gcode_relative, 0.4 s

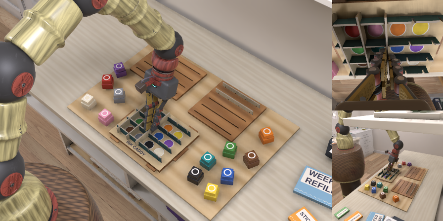R 464 -211 884, -29 18 -94, -53 -85 0, 2. Base. Camera -449 -526 2109, 61 18 -77, 20 -98 -7

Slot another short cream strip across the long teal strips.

G91 G1 X-0.1 Y0.3 Z-6.7 A0.0 B0.0 C0.0 S0.0
